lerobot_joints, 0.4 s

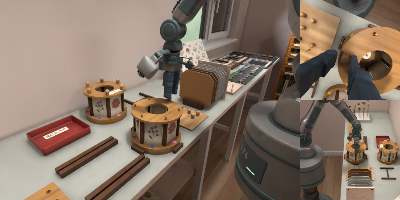R joints 33 23 123 2 34 3, 406 -237 175, 2 1 -100, 62 78 2, 29. Torso joints 225. Base. Camera 530 488 496, -6 -90 -43, -100 6 2
{"j1.pos": 33.0, "j2.pos": 22.8, "j3.pos": 122.5, "j4.pos": 2.4, "j5.pos": 34.0, "j6.pos": 3.3, "grip.pos": 32, "t1.pos": 224.7, "forward.pos": 0.0, "left.pos": 0.0, "turn_left.pos": 0.0}

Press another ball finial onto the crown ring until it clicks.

{"j1.pos": 38.8, "j2.pos": 24.1, "j3.pos": 119.7, "j4.pos": 1.1, "j5.pos": 36.1, "j6.pos": 3.3, "grip.pos": 32, "t1.pos": 224.7, "forward.pos": 0.0, "left.pos": 0.0, "turn_left.pos": 0.0}
